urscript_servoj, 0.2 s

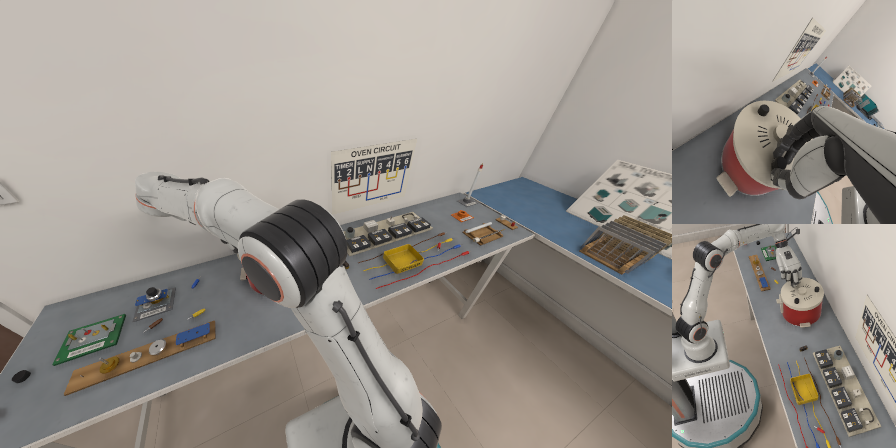R joints -32 24 80 -70 111 79, 609 184 178, 0 0 -100, 19 -98 1, 17, tips 22 46 176, 34 84 178, 9 85 178, -15 61 79, -31 60 73. Torso joints 384. Camera 22 125 682, 73 -30 -61, -38 -92 0
servoj([-0.5557, 0.4239, 1.3879, -1.2302, 1.9352, 1.3801])
rq_move(223)
set_thumb([0.022, 0.046, 0.176])
set_index([0.034, 0.084, 0.178])
set_middle([0.009, 0.085, 0.178])
set_ring([-0.015, 0.061, 0.079])
set_little([-0.031, 0.060, 0.073])
set_torso([0.384])

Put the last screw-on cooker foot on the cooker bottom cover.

servoj([-0.5520, 0.4476, 1.3534, -1.2451, 1.9855, 1.3682])
rq_move(226)
set_thumb([0.022, 0.045, 0.176])
set_index([0.034, 0.085, 0.178])
set_middle([0.009, 0.086, 0.178])
set_ring([-0.015, 0.062, 0.079])
set_little([-0.031, 0.059, 0.073])
